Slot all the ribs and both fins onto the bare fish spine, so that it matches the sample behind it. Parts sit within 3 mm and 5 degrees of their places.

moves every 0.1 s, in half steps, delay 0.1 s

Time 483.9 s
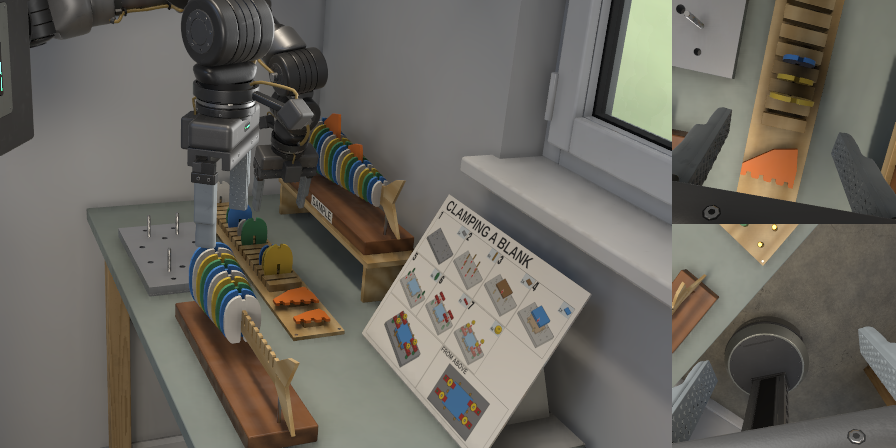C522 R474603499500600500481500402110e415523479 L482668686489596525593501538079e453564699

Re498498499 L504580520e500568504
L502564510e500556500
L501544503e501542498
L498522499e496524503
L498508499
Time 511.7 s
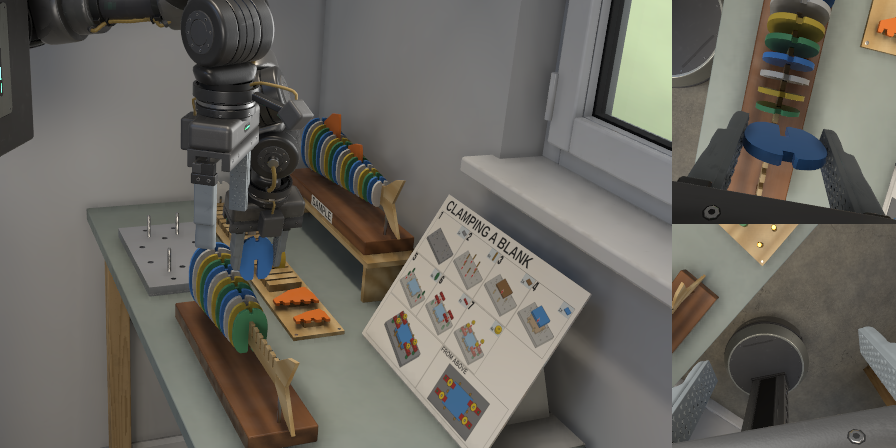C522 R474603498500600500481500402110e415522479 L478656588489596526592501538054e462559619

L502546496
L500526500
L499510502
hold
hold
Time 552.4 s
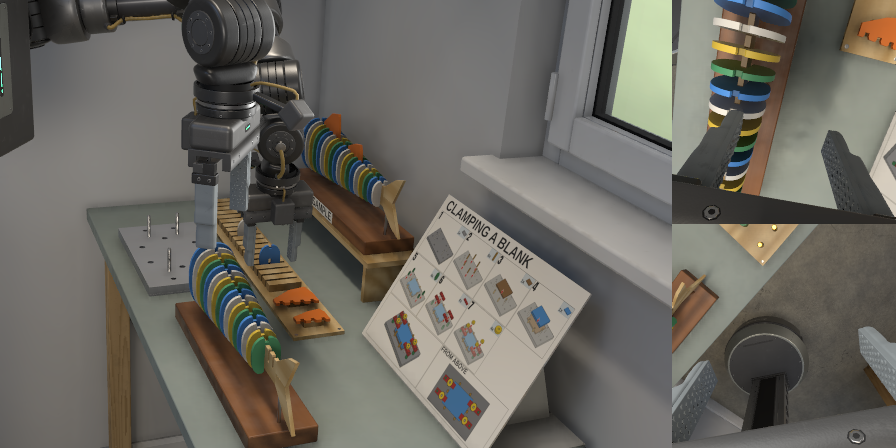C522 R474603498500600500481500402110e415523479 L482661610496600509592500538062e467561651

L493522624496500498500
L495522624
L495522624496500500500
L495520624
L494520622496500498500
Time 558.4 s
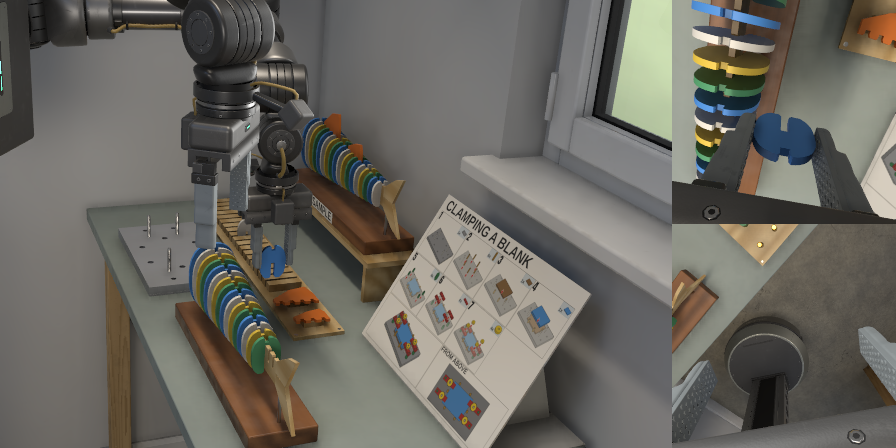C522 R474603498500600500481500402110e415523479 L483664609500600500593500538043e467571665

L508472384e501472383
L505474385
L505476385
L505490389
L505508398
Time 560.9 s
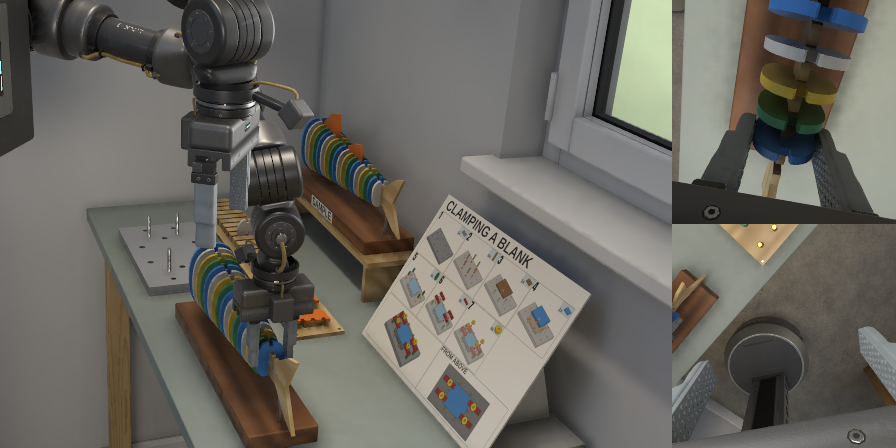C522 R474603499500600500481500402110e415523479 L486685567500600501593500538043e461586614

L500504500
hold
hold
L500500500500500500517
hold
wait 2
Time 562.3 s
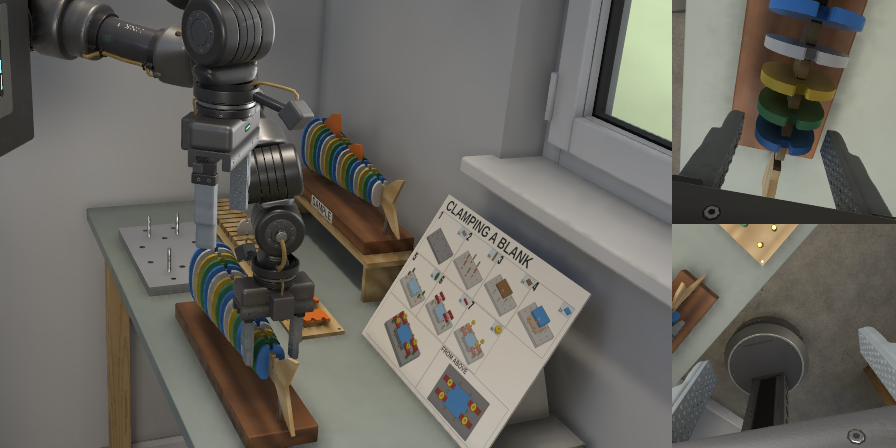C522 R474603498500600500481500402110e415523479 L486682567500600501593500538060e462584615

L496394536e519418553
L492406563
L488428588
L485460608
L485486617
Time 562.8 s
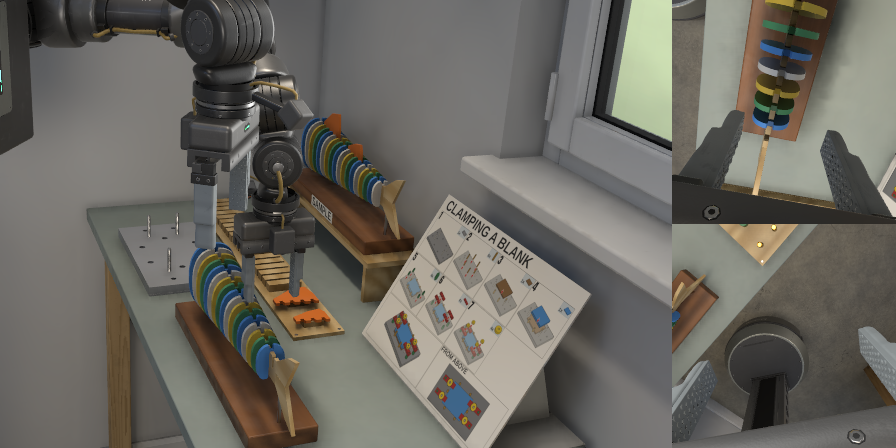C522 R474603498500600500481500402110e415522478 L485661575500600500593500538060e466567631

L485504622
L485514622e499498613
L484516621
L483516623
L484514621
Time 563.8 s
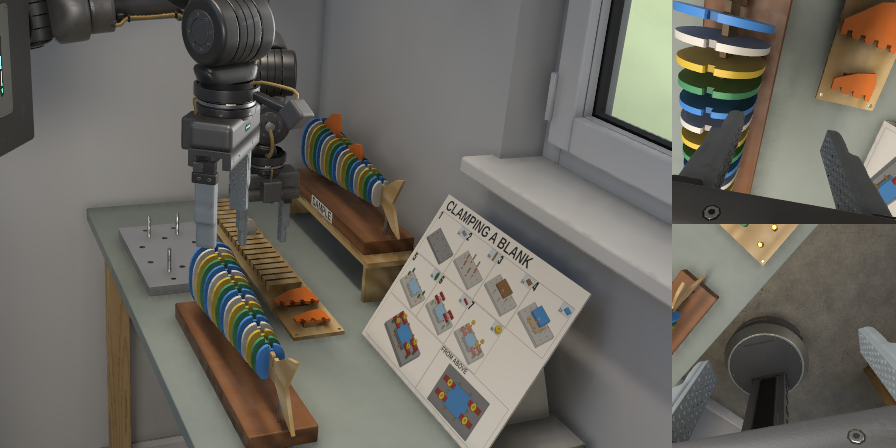C522 R474603499500600500481500402110e415523479 L477664635500600500593500538060e460567686

L484514619
L484516621
L484518621
L484518619e430510584
L484516619e431506573
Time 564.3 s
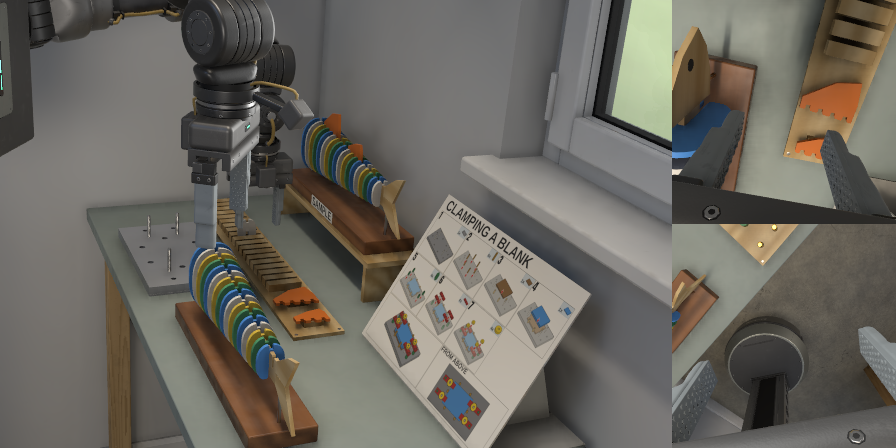C522 R474603498500600500481500402110e415523479 L474667661500600500593500538060e446570710

L484514619
L484516619
L483518618e426524562
L484516619
L485516622
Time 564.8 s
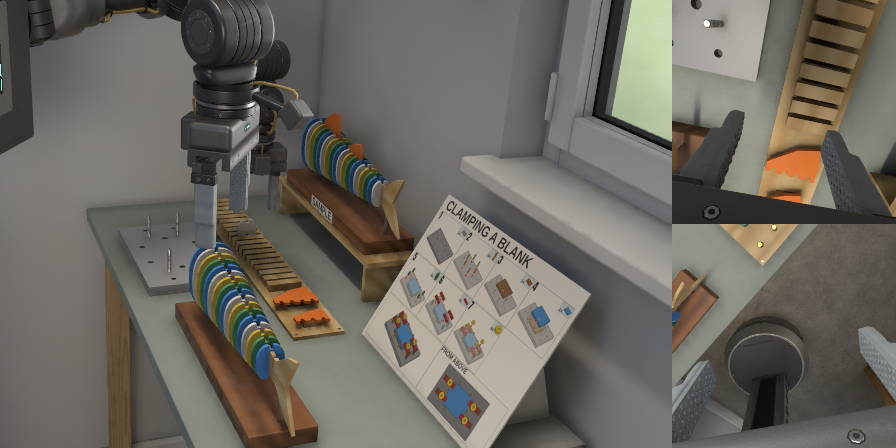C522 R474603498500600500481500402110e415522478 L469672692499600500593500538060e428573726

L486514620
L484516619
L484518615
L485524613
L487532600
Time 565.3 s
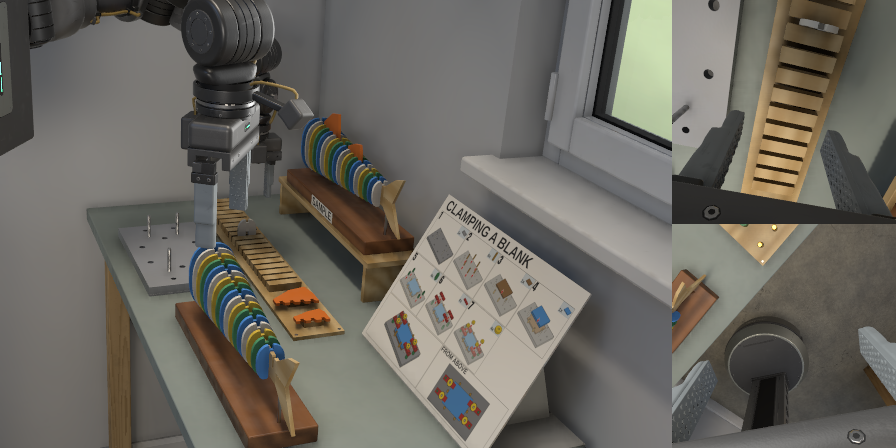C522 R474603498500600500481500402110e415523478 L466675719499600500593500538060e414577734

L490540580
L493538550501500498500
L499532526
L500520509
hold
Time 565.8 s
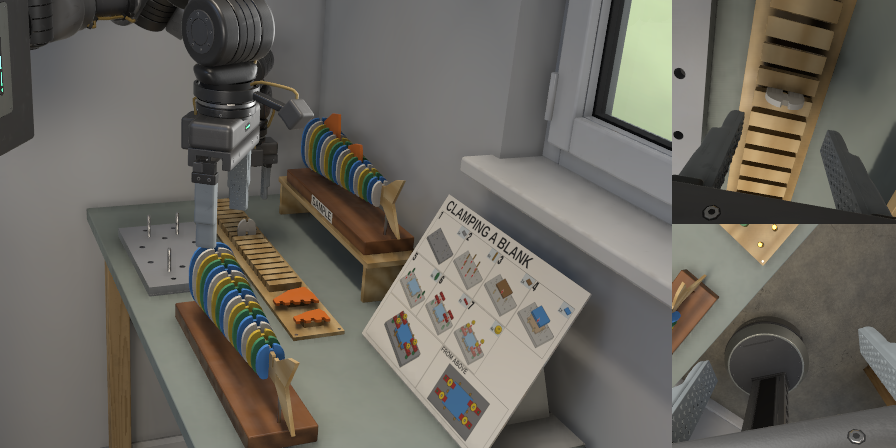C522 R474603499500600500481500402110e415523478 L463684739500600500593500538060e413579735

L498502499
hold
hold
L500510500
L500524500
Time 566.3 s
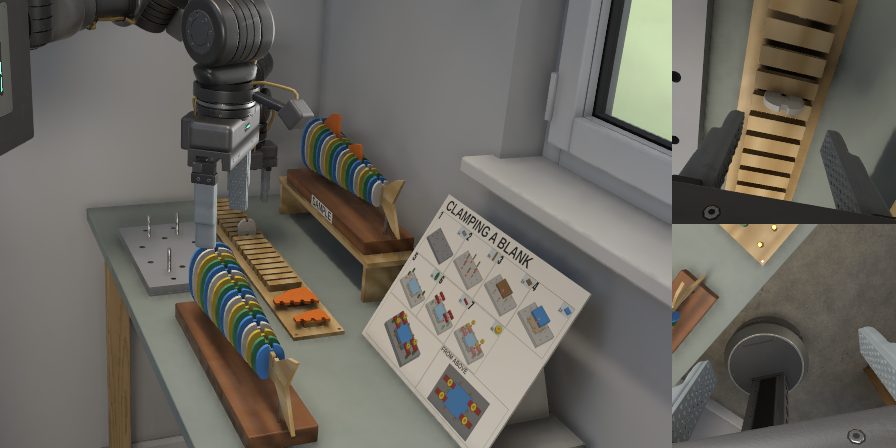C522 R474603498500600500481500402110e415523479 L463685739500600500593500538060e413580735

L498548499
L500562500
L500566500
L500558500
L498542499
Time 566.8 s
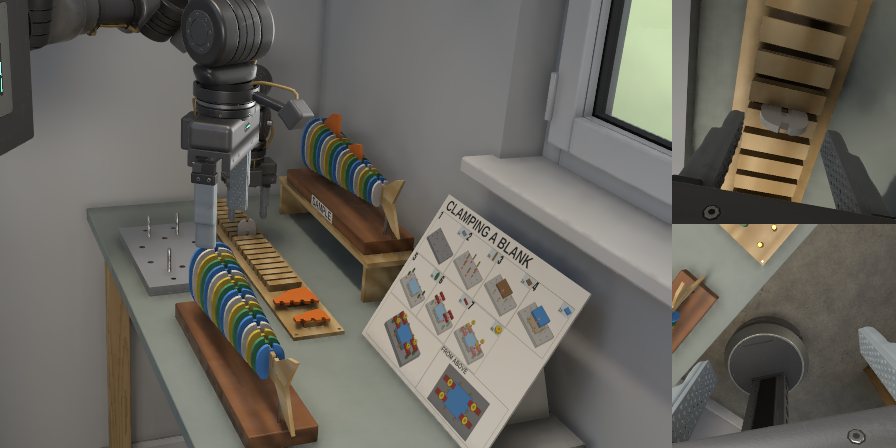C522 R474603498500600500481500402110e415523478 L463696739500600500593500538060e418584732

L498526499
L500512500500500500500
hold
hold
L500498500500500500473
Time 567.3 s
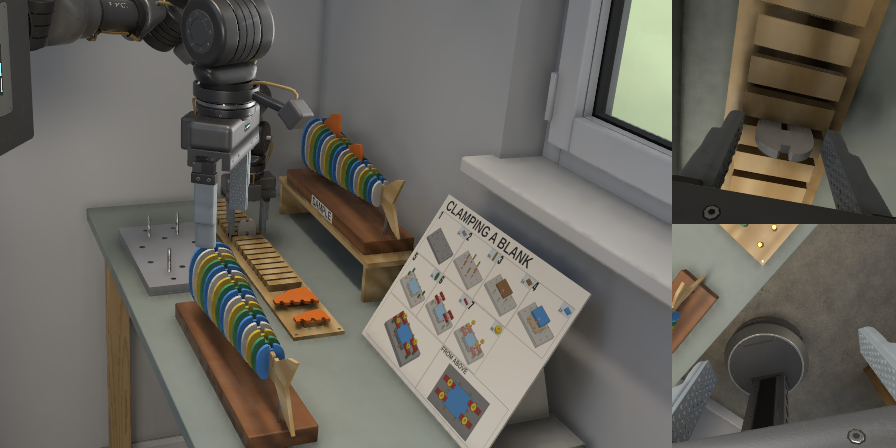C522 R474603498500600500481500402110e415523478 L463703739500600500593500538060e421588730

hold
hold
hold
L500500500
hold
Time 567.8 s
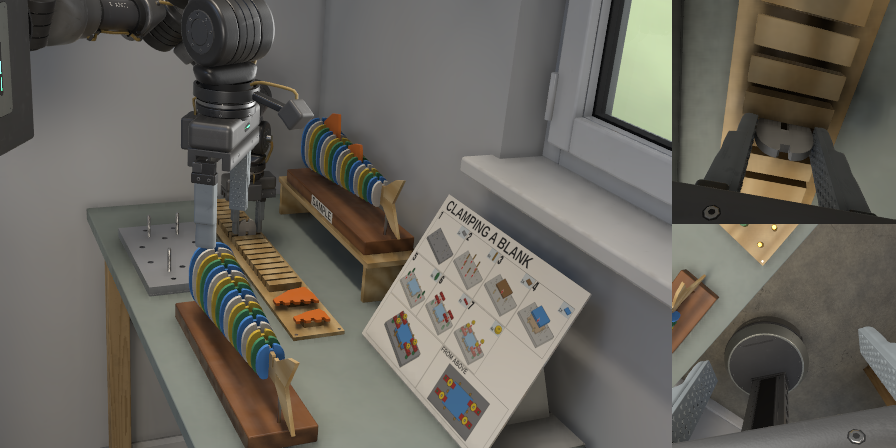C522 R474603498500600500481500402110e415523479 L463703739500600500593500538041e421588730

L500498500
L500486500500500500504
L498468499
L500438496
L501412489
L504396469
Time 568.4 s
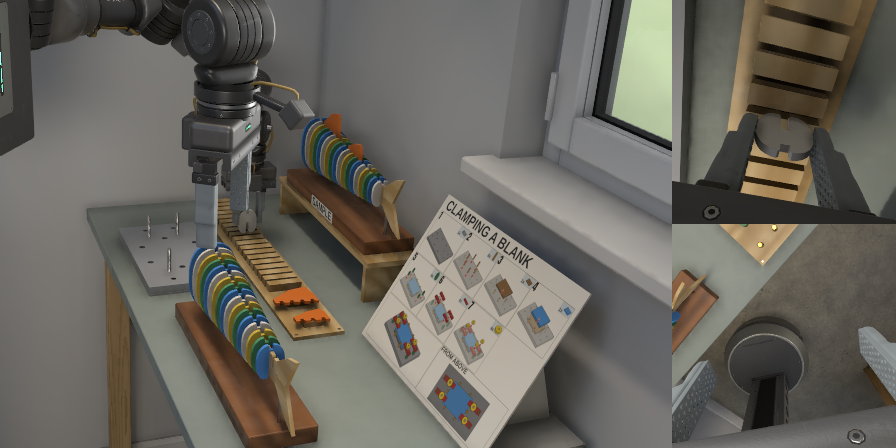C522 R474603499500600500481500402110e415523479 L463695739500600500593500538041e418585732

L506398447
L510414420
L512434401
L515458387
L516476381
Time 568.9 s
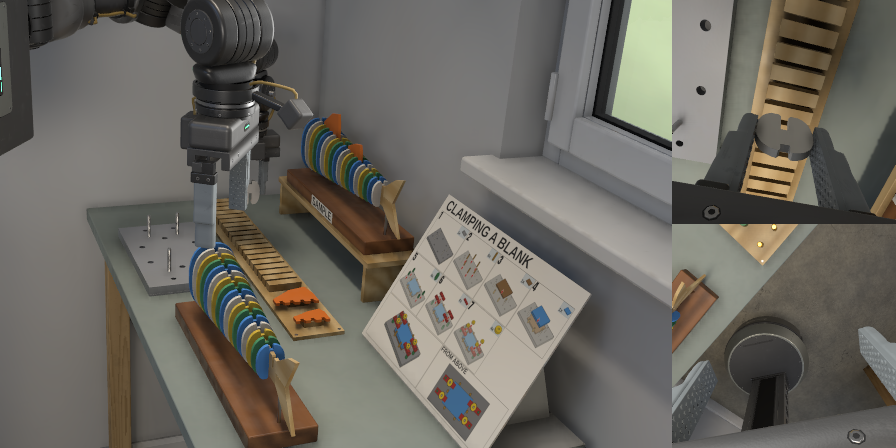C522 R474603498500600500481500402110e415523479 L465674722500600500593499538041e412578735

L517486377
L516488376
L517488377
L516488375e573494451
L516490376e576492444
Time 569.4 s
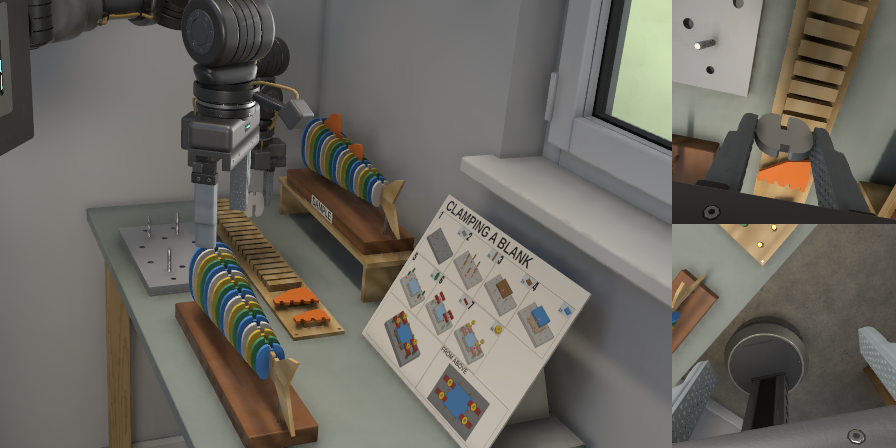C522 R474603499500600500481500402110e415523479 L470671693500600500593500538041e425577728

L516488376
L516488376
L517488377
L516490379e574488416
L516490379e572476406
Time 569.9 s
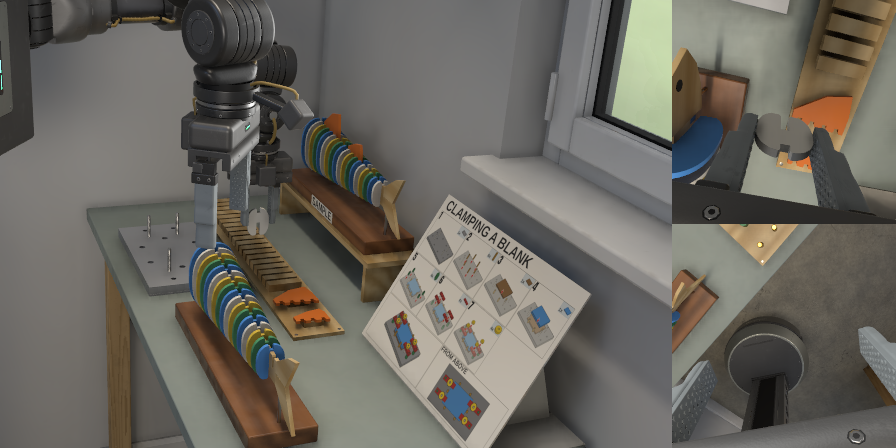C522 R474603498500600500481500402110e415522478 L473668666500600500593500538041e443576713

L516488379e567478404
L516488376e561488398
L516488376e554494397
L515488378e548482388
L516488379e541474384
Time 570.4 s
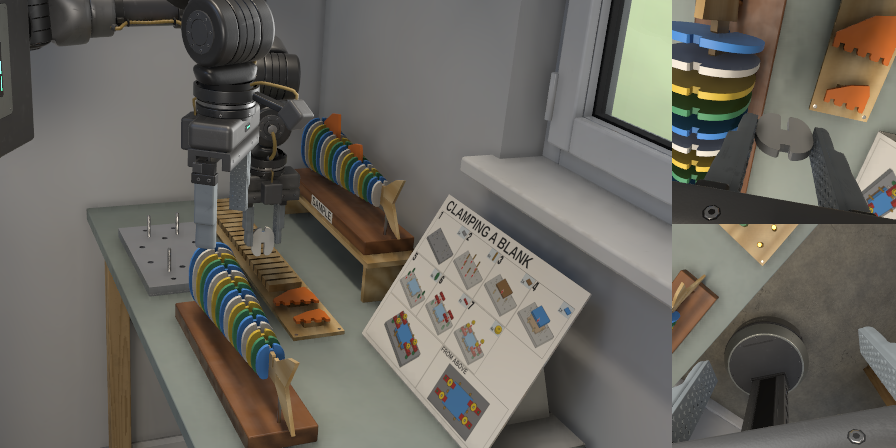C522 R474603498500600500481500402110e415523479 L478665634500600500593500538041e459573689

L516488376e534480383
L517488377e526492386
L515488378e519498387
L516490379e512500384
L515490378e505496380
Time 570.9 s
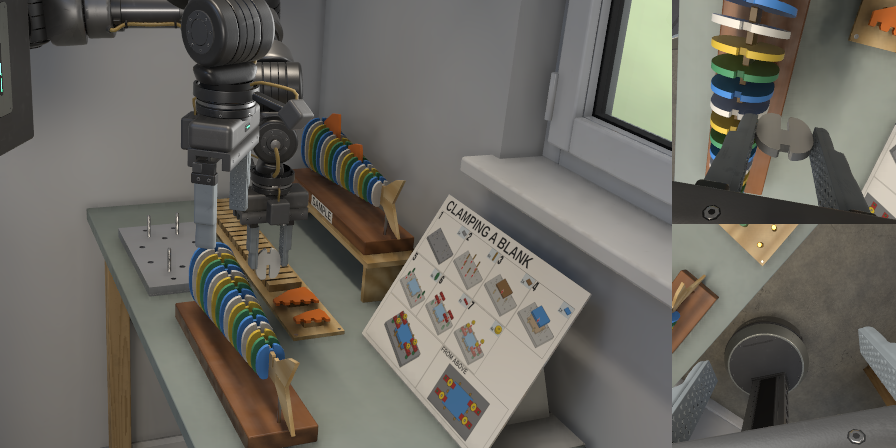C522 R474603498500600500481500402110e415523479 L482663604499600500593500538041e467569661

L516488379e496482376
L515488378e488482374
L516494381e481496375
L516500385e474510379
L513514404
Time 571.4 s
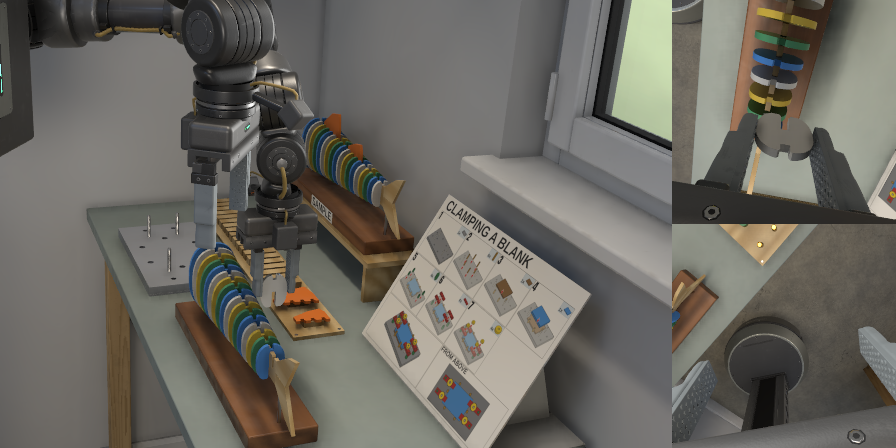C522 R474603498500600500481500402110e415523479 L486661575499600500593501538041e466567630

L510524425
L506530456
L504524482
L502516496
hold
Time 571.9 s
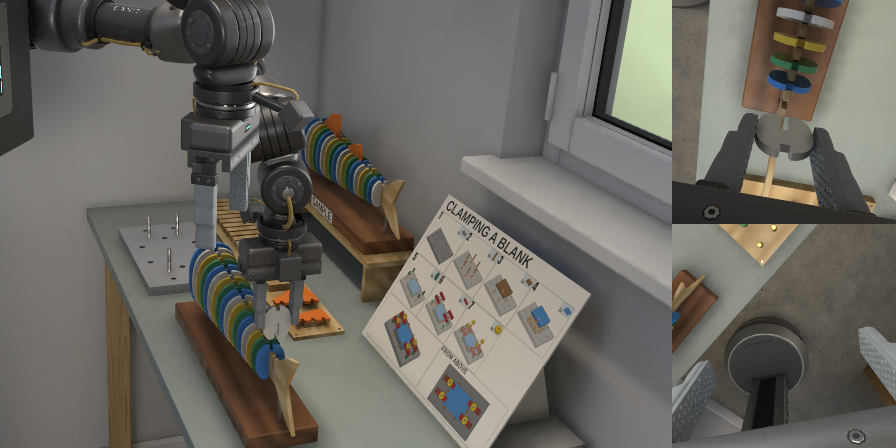C522 R474603498500600500481500402110e415523479 L488666562499600500593500538041e461573612

hold
hold
L499514502
L501530503
L501552503
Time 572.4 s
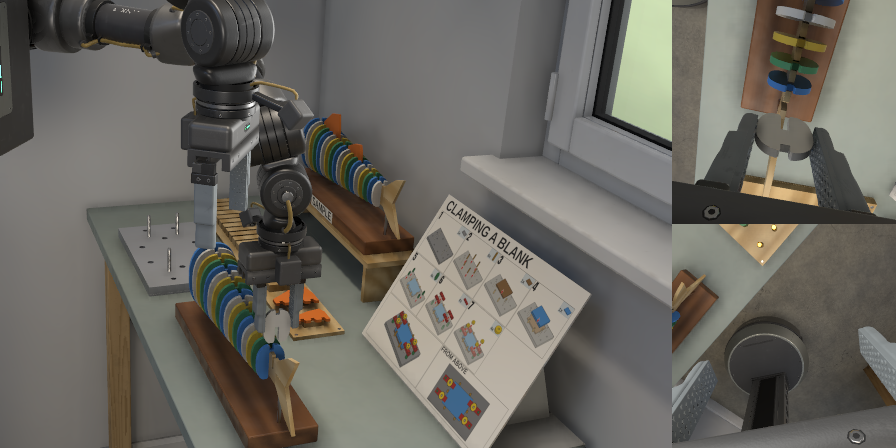C522 R474603498500600500481500402110e415523479 L488668562500600500593500538041e461574612

L502564501
L500566500501500498500
L500558500
L498542499
L500532500
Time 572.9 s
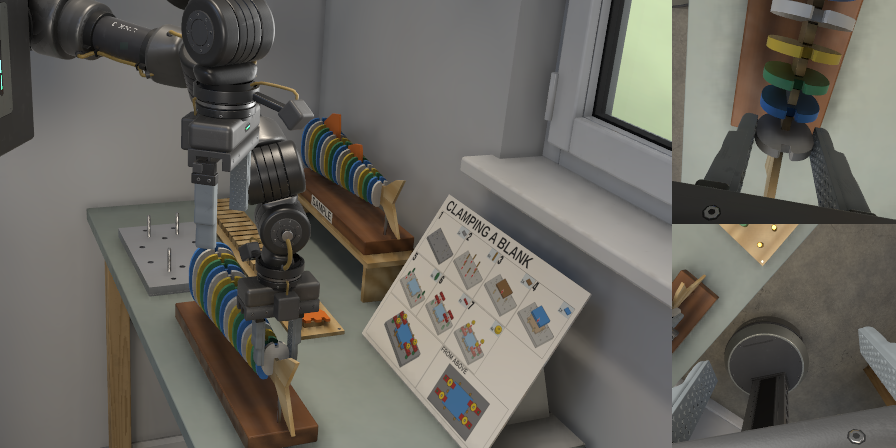C522 R474603498500600500481500402110e415523479 L488682562500600501593500538041e459584609

hold
L500506500
hold
hold
L500500500500500500521
hold
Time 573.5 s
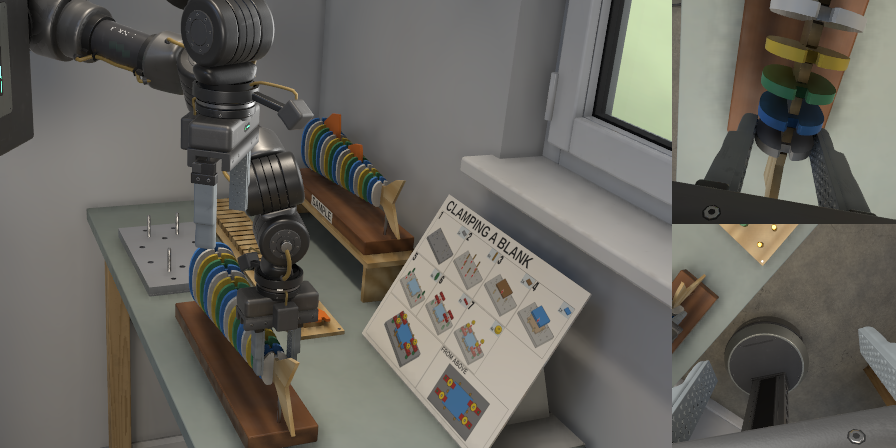C522 R474603498500600500481500402110e415523479 L488685562500600501593499538041e458587608

hold
hold
L499494502500500500540
L499482502500500500540
L502462505500500500530
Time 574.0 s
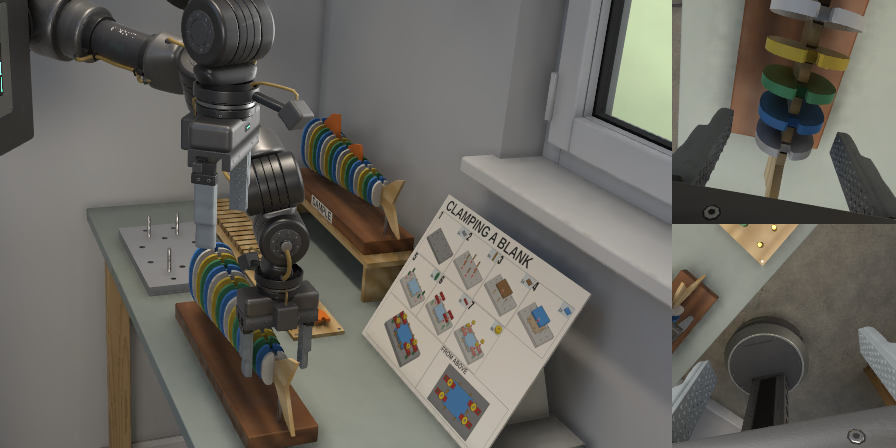C522 R474603498500600500481500402110e415523479 L488684562500600501593499538083e458587608

L504442511e515450520
L509436531500504500500
L517442562499508502500
L523460589499510502500
L531476606499510502500
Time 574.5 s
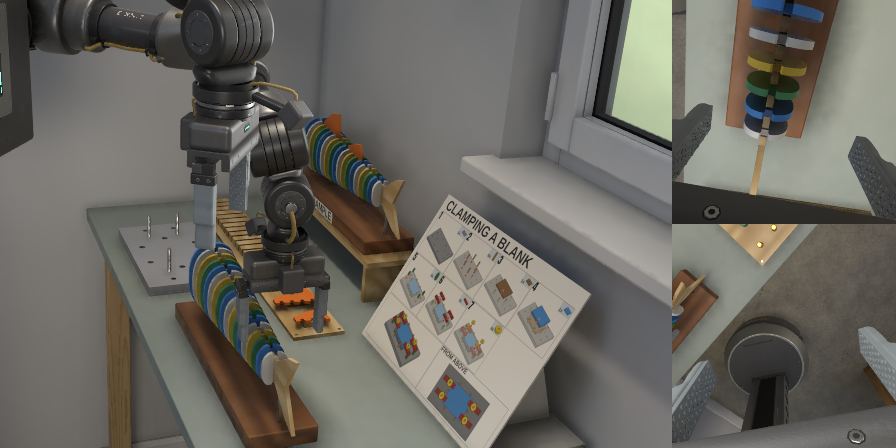C522 R474603498500600500481500402110e415523479 L490673568500600501593499536106e463577616

L531492611500512500500
L533498611500512500500e518482596
L529502610500512500500e512484590
L529504610502512501500e507484581
L531506611500512500500
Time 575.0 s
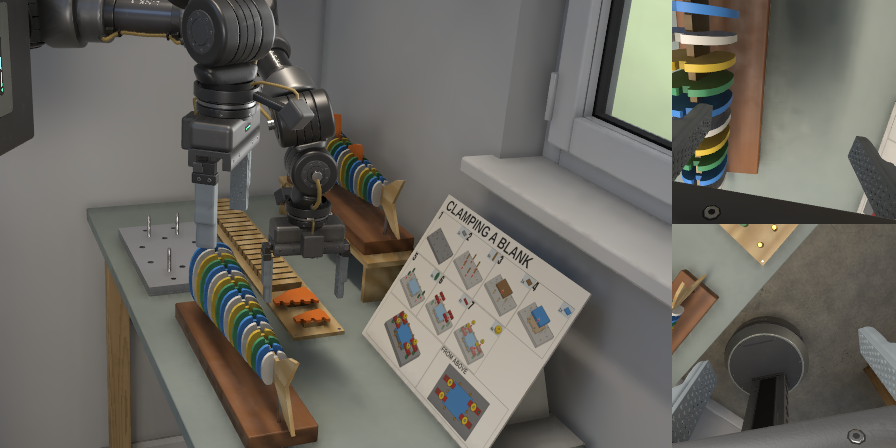C522 R474603498500600500481500402110e415522478 L498670596500600500597500525106e468571640

L533508611500512500500
L531516606500512500500
L528530598500510500500
L521546579500508500500e498540550
L514552554500506500500
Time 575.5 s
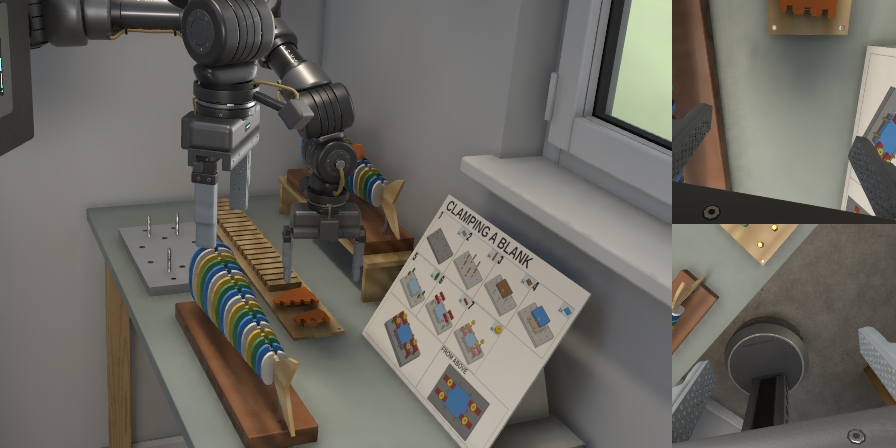C522 R474603499500600500481500402110e415523479 L505675622500600500599500516106e468571658

L507550528
L505536513
L503522504
hold
L498502499
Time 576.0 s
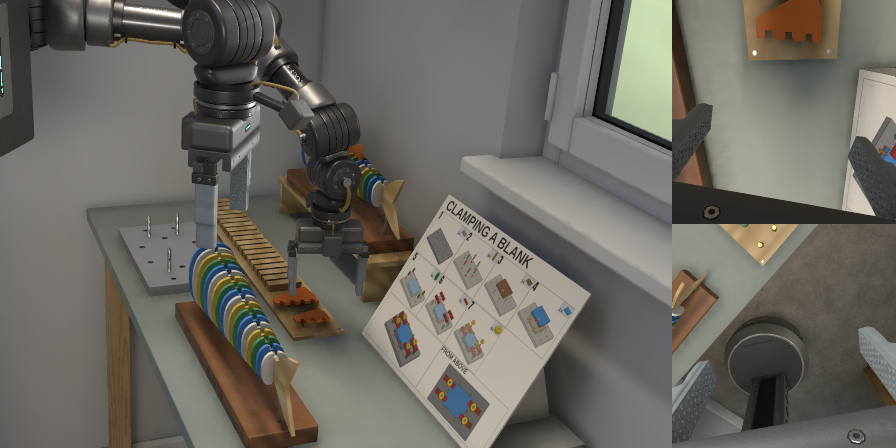C522 R474603498500600500481500402110e415523479 L506683627500600500599500514106e467580661

hold
hold
B500500501
B500500510
B500500527
R500500504 L500500504 B500500546
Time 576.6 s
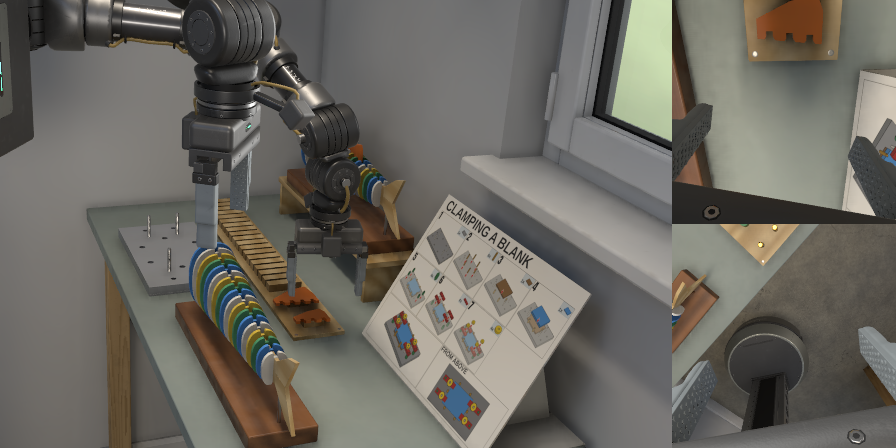C522 R475603499500600500482500402110e416523479 L506684628500600500599500515106e467580662

R502498510 L500502509 B500500559
B500500562
B500500557
R499500497 B500500545
B500500528
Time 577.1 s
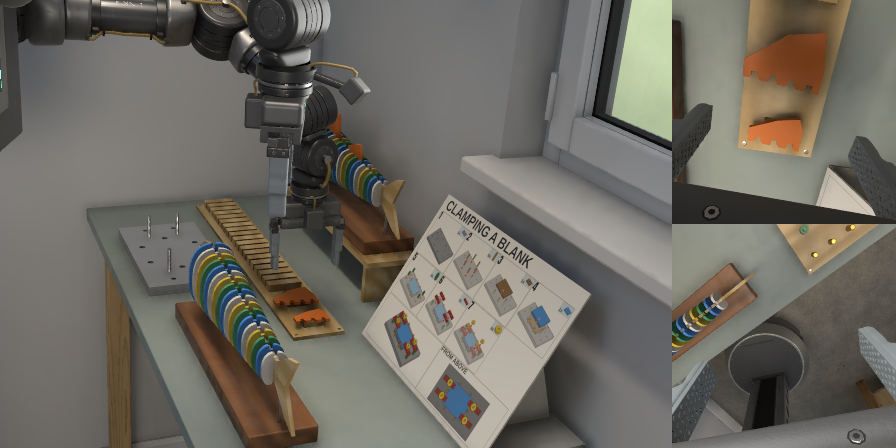C522 R490603528500600500501500400110e436523495 L495684660500600500594500534106e450580685

R498500490
R500500491 L501498494
hold
L501500498
hold
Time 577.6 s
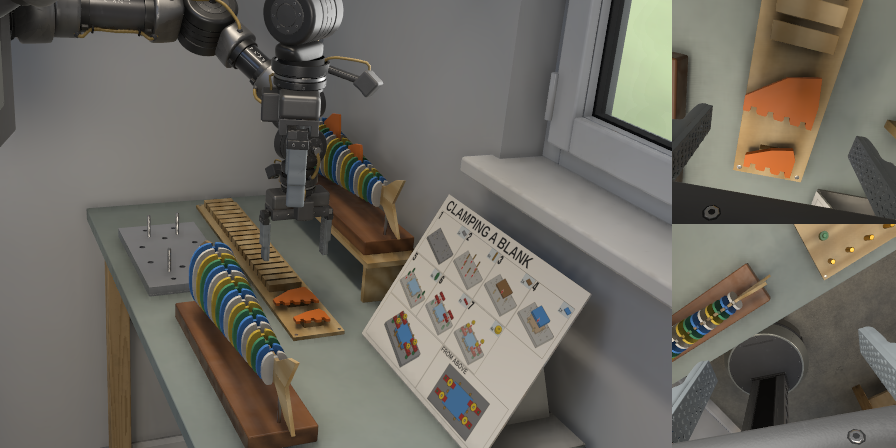C522 R492603533500600500506500400110e440523500 L491684666500600500592500538106e445580690

hold
hold
R498500499
hold
hold
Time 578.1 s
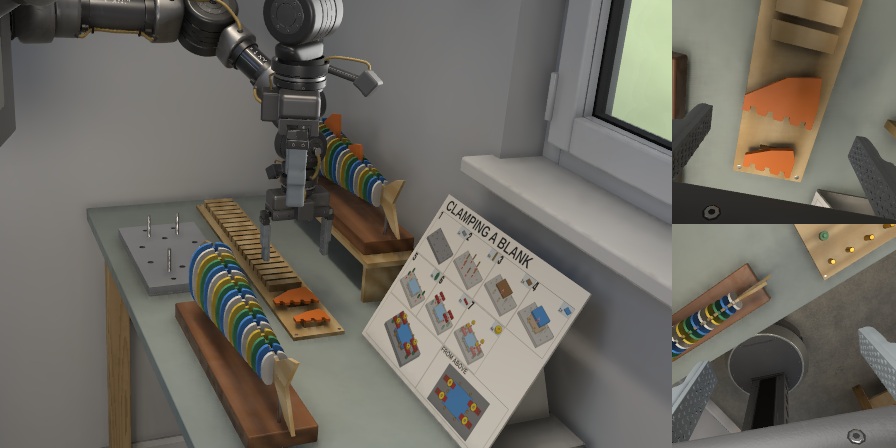C522 R492603534500600500506500400110e440523500 L491684666500600500592500538106e445580690

hold
L502510496
L503522488
L505546480
L509564478
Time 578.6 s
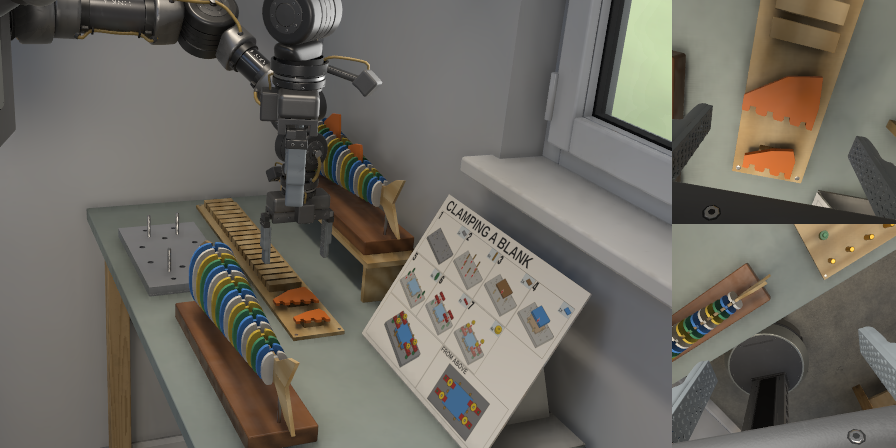C522 R492603534500600500506500400110e440523500 L492686665500600500592500538106e446582688

L506578483
L504576491
L499564497
L498550499
L500536500
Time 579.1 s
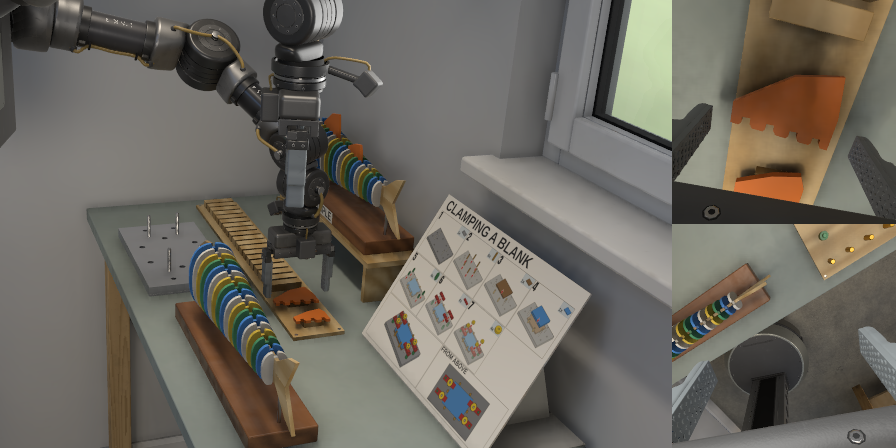C522 R492603533500600500506500400110e440523500 L493701662500600500593500538106e447595680

L500524500
L500512500
hold
hold
L500500500500500500470
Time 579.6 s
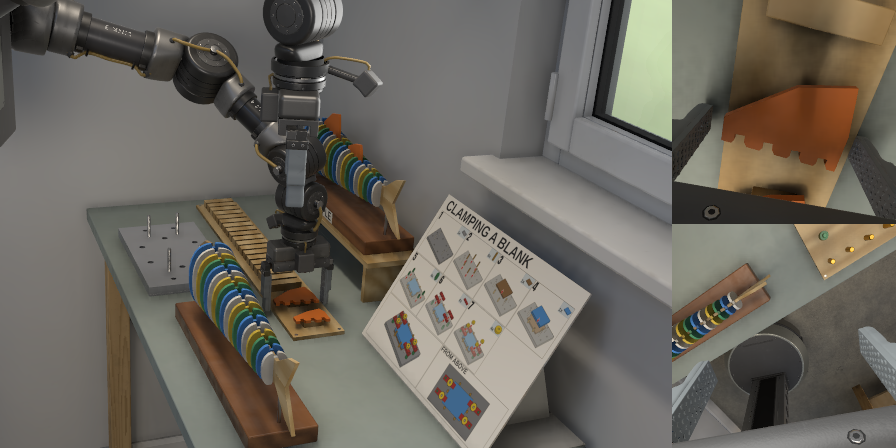C522 R492603533500600500506500400110e440523500 L493708662500600500593500538106e446599678

hold
hold
hold
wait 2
L499496502
L500486500500500500504
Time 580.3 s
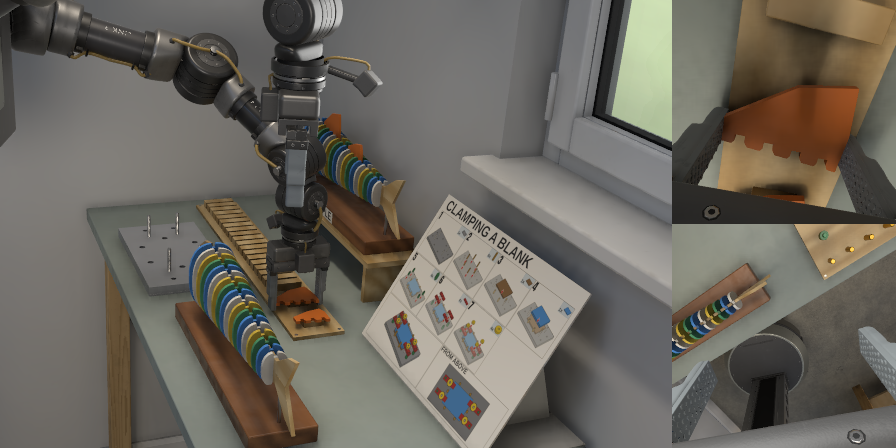C522 R492603533500600500506500400110e440523500 L493708662500600500593500538083e446600677

R500500500500496500500 L500468500
R500500500500480500500 L499440497501502498500
R498500499500456500500 L497414496502506496500
R498498499500426500500 L495408491505516494500
R498498499500402500500 L494418486509526491500
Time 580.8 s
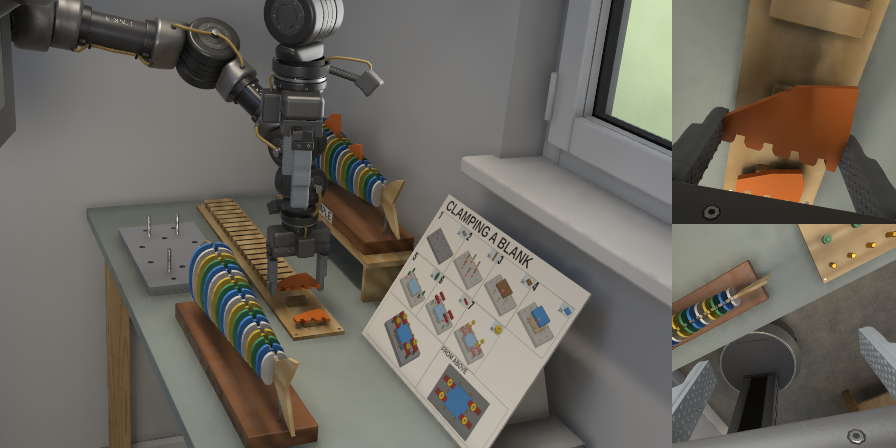C522 R492603533500600500519500402110e440522500 L493698662502600501593498537083e447591683

R500498500500390500500 L492438480512532488500
R500500500500388500500e496494503 L492454476513534486500
R500500500500386500500e499500497 L492468476513536486500
R500500500500386500460 L493474477513538486500
R500500500500388500460e501502498 L492478476513536486500e502484496
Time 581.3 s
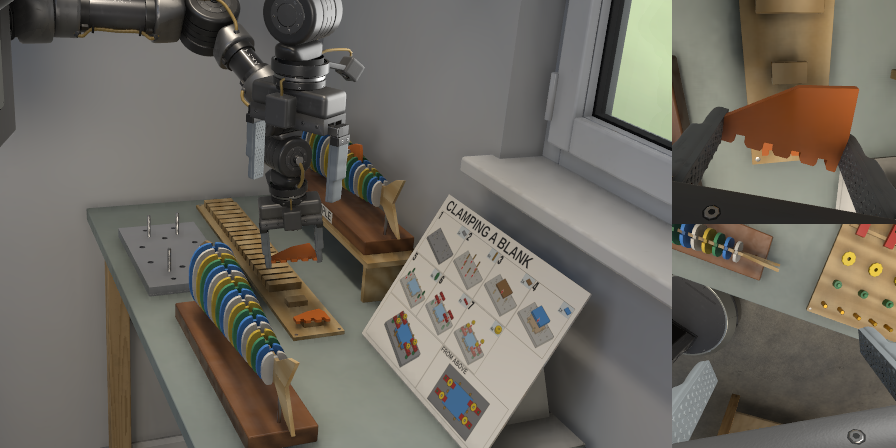C522 R492603534500600500588500452110e439520501 L491683657513599508598486511083e447578686

R500500500500386500460 L492478476514536485500e500494500
R500500500500388500500e501502498 L492478476514536485500e499496502
R498500499500388500460e502504496 L493478477514536485500
R499500502501388498460 L493478477514536485500
R500500500500386500460e499502497 L493476474514536485500
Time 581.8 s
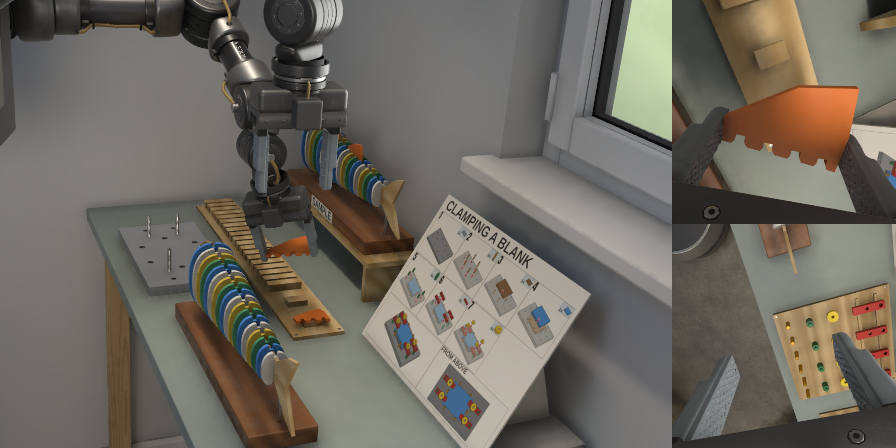C522 R492603534500600500591500542066e439521501 L490678652528595513595475479083e447575686

R500500500500386500500 L492476471514538485500
R500498500500390500500e500502500 L491476473513538486500
R500498500500408500500 L492478476513536486500
R499500502500430500500e502504496 L493476474514536485500
R499504511503458499500 L493476472514536485500e499498497
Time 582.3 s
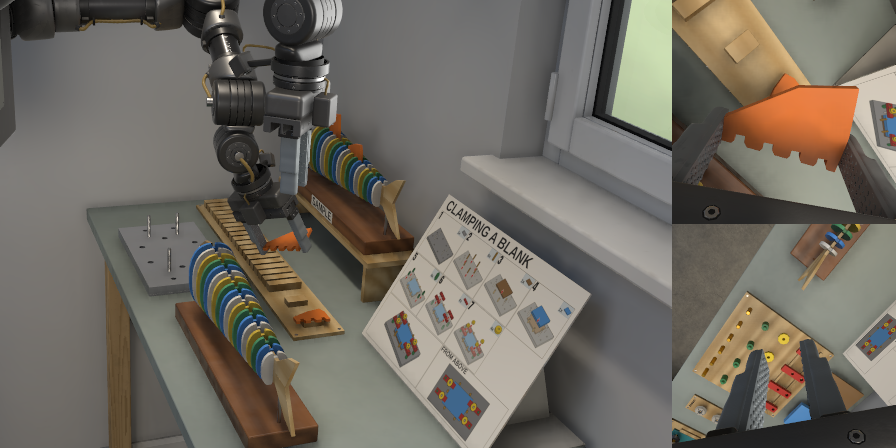C522 R492603534500600500523500597026e439520501 L488672645544589513580468448083e448571683

R498510523506476501500 L492476471514536485500e496504503
R496518545513480502500 L491478473514536485500
R495526569517476502500 L491478473514538485500
R495532584521470502500 L491478473514536485500
R493534592523468502500 L492476471511536486500
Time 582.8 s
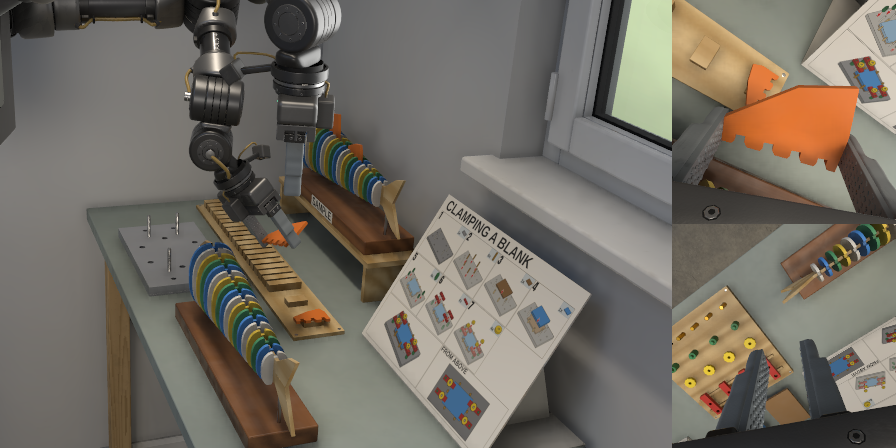C522 R492606541499600507495493600026e441523501 L486666639558581507555467423083e448570682

R492534594523466502500 L491476469511536486500
R492534594523466502500 L492476471514536485500e496502509
R492534594524466501500 L492476471514538485500e497514521
R492534594524466501500 L489476472514536485500
R492536594523466502500 L489478472512536484500
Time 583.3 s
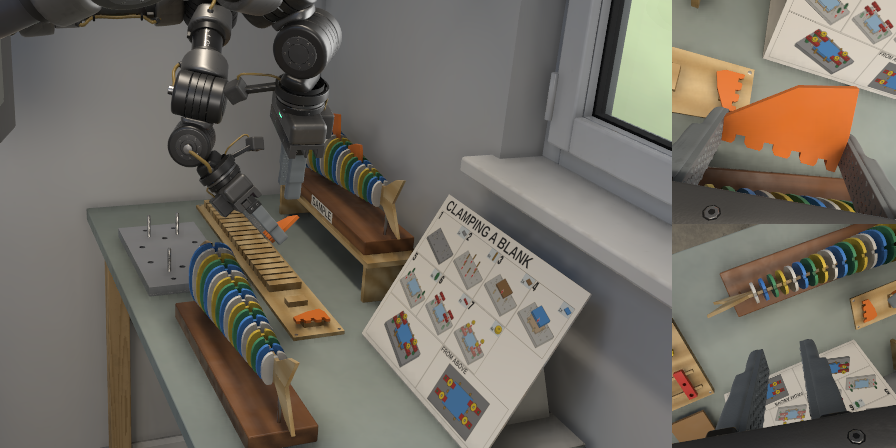C522 R490614564492597524469475592026e447531506 L484660631568573497525472407083e448569683

R492530594525466503500 L490472471512536484500
R491534591525466503500 L490476471513538486500
R490534593526466501500 L488476470513538486500
R490534593524466501500 L488476470512538484500
R489532590524466501500 L486478469512536484500
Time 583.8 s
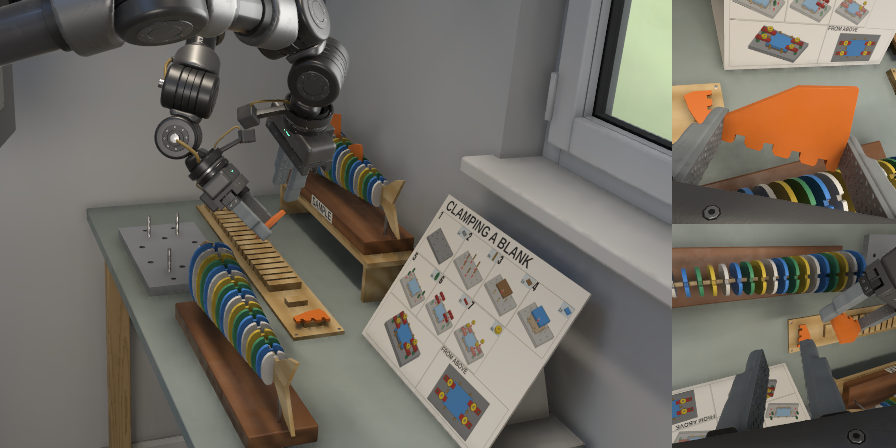C522 R488623586481590539445457572026e453543515 L481655624573566483493483402083e446570689

R489532590523466502500 L486478469511536486500e483516545
R490532584521468502500 L485478471511536486500e482512542
R493528574520472501500 L488478474511532487500e483516540
R494522559517478502500 L490482480508526488500e482516532
R496514540511486501500 L494486484505518494500e490512522
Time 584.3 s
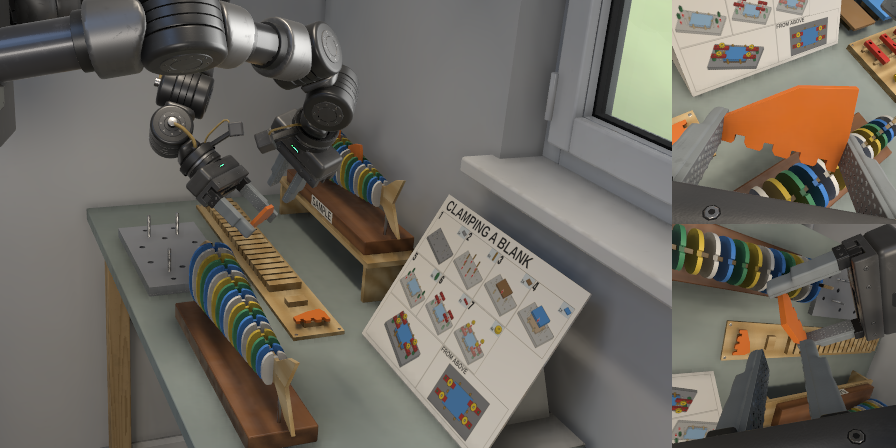C522 R485630607467582547430445546026e457554531 L478650618574559468463496407083e441573698

R497510525507490499500 L496492489504512495500e496508513
Le497506507
hold
hold
hold
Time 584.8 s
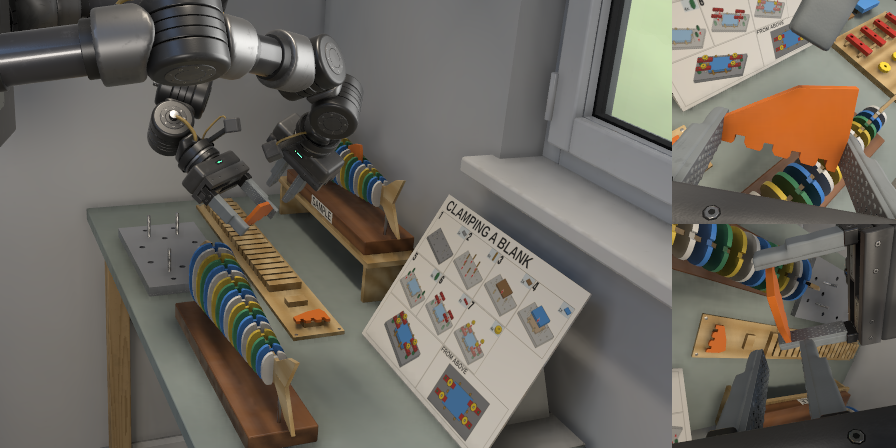C522 R485632613463579549426443537026e457558536 L478648615573558463455500411083e440575701

R494508504
R488516506499500502500
R481528511 L498500499
R479536512
R476538513
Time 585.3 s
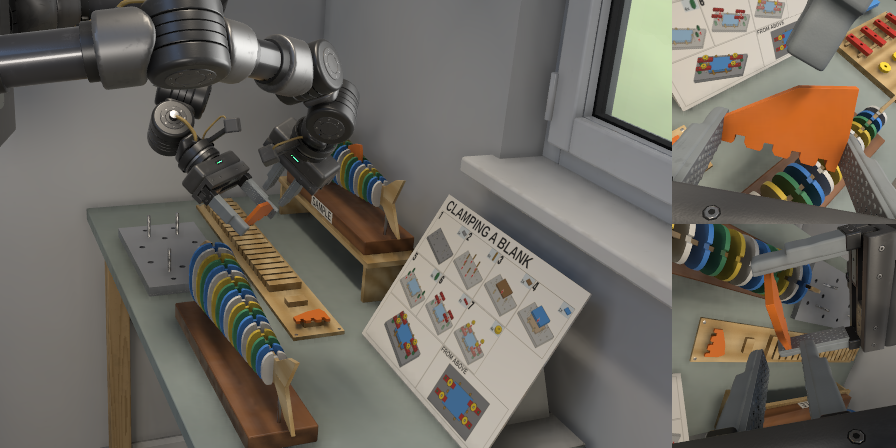C522 R483635614463579549427443537026e458560537 L478648616573558463455500411083e440575701

R480532510
R483524507
R488516506
hold
hold
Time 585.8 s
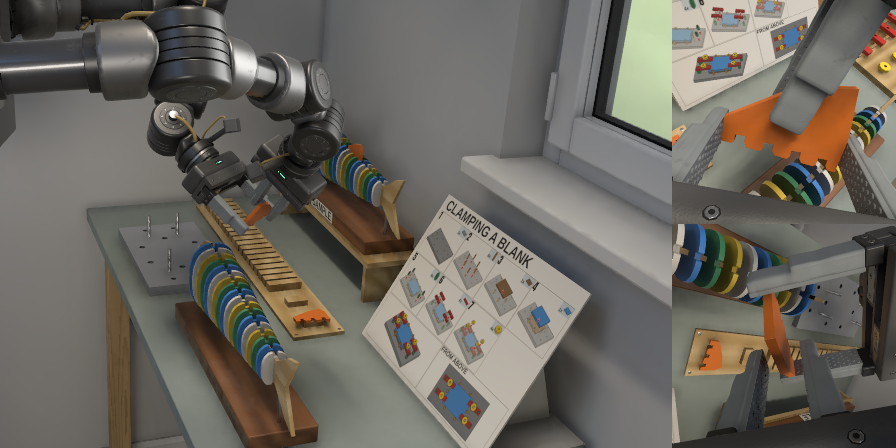C522 R478642616463579549427443537026e458564537 L477648615573558463455500411083e440575701

hold
R498500499500500500474
hold
hold
hold
